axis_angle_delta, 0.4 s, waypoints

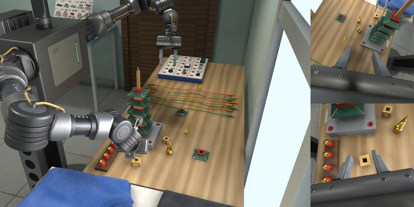R 498 -173 70, -11 62 -77, 98 18 1, 47. L 519 199 288, 12 -62 -77, -98 -19 0, 51. Base. Camera 803 -933 762, -25 82 -51, 96 29 1

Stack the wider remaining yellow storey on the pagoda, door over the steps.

right position: 0.1 0.0 -4.5; rotation: -0.04 0.10 0.99 0.4
left position: 0.0 -0.1 0.0; rotation: 0.83 -0.50 0.24 0.1
base: 0.0 0.0 0.0
